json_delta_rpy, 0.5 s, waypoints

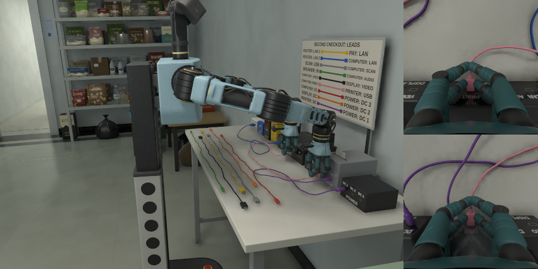R 549 -166 47, -6 -1 -100, -10 99 0, 0, tips 19 -2 130, 19 7 132, -19 13 131, -19 -13 131. L 524 89 47, -6 -1 -100, -9 100 0, 0, tips 19 2 131, 19 -7 132, -19 -13 130, -19 13 130. Base. Camera 16 -1264 560, 8 95 -29, 100 -9 -3

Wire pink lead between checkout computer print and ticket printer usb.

{"right": {"position": {"x": -0.9, "y": -0.1, "z": -1.9}, "rotation": {"roll": 0.2, "pitch": -0.5, "yaw": -0.1}, "grip": 0.01, "thumb": {"thumb_x": -0.2, "thumb_y": 30.1, "thumb_z": -23.3}, "index": {"index_x": 0.0, "index_y": -45.2, "index_z": -41.1}, "middle": {"middle_x": 0.0, "middle_y": -43.1, "middle_z": -34.8}, "ring": {"ring_x": 0.0, "ring_y": 42.8, "ring_z": -33.8}}, "left": {"position": {"x": -0.9, "y": 0.5, "z": -2.3}, "rotation": {"roll": 0.0, "pitch": -0.4, "yaw": 0.1}, "thumb": {"thumb_x": -0.4, "thumb_y": -30.2, "thumb_z": -23.3}, "index": {"index_x": 0.0, "index_y": 43.9, "index_z": -39.9}, "middle": {"middle_x": 0.0, "middle_y": 42.0, "middle_z": -32.8}, "ring": {"ring_x": 0.0, "ring_y": -41.9, "ring_z": -32.7}}, "base": {"forward": 1.1, "left": 0.1, "turn_left": 0.0}}
